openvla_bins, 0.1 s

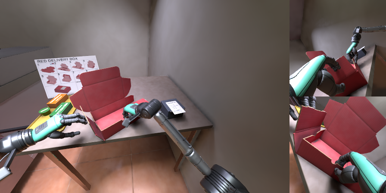R -86 130 537, -16 72 67, -66 -59 47, 0, tips 18 53 120, 26 63 125, 7 63 124, -10 43 56, -22 42 51. L -286 136 427, 53 29 80, -52 85 4, 44, tips 15 -17 124, 24 -76 126, 6 -77 126, -10 -40 66, -21 -39 60. Base. Head -10 26. Camera 1287, 3 -83 -56

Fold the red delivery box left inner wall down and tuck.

128 128 128 128 128 128 0 128 128 128 128 128 128 128 128 128 128 128 128 128 128 128 132 125 131 127 128 129 117 128 128 128 128 128 128 128 128 128 128 128 128 128 128 128 128 128 128 128 128
